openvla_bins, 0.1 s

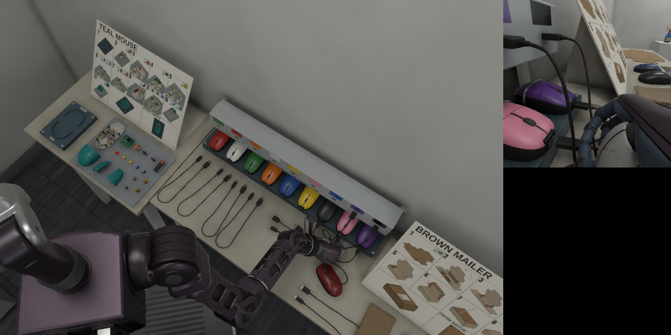R 272 245 1289, 44 -5 90, 77 54 -35, 0, tips 14 31 90, 17 42 91, 6 37 57, -9 35 51, -18 33 46. Base. Camera 1293, 2 -43 -90

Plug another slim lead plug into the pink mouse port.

128 127 128 126 131 135 0 128 129 127 128 128 128 128 128 127 128 129 127 128 128 128 128 128 128
